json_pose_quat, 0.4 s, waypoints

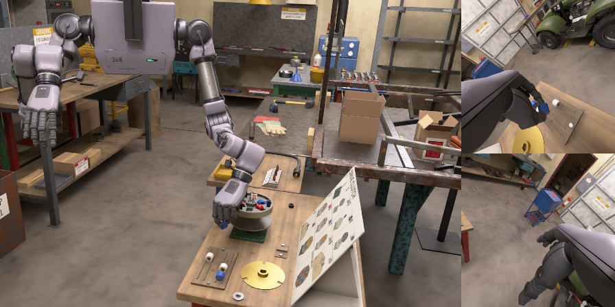R 476 -198 399, 0 0 -100, 100 0 0, 96, tips 15 -12 123, 26 105 124, 5 106 125, -16 106 122, -40 102 103. L 522 279 131, 1 1 -100, -69 73 0, 5, tips 14 -32 124, 22 -60 126, 5 -45 63, -12 -43 56, -28 -40 51. Base. Camera 1601 121 778, -92 14 -36, 14 99 4
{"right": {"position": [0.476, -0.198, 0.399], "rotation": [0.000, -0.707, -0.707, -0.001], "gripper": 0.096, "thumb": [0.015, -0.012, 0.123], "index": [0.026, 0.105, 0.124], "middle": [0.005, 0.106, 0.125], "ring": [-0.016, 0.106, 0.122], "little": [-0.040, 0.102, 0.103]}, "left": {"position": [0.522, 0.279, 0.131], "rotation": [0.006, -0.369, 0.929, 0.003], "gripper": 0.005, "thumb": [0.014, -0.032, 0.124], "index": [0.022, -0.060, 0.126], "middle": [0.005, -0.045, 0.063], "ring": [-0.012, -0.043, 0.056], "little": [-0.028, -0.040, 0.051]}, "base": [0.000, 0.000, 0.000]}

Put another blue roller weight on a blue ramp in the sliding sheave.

{"left": {"position": [0.453, 0.344, 0.182], "rotation": [-0.002, -0.083, 0.997, 0.001], "gripper": 0.000, "thumb": [0.017, -0.043, 0.121], "index": [0.021, -0.048, 0.121], "little": [-0.027, -0.039, 0.053]}, "base": [0.000, 0.000, -0.001]}
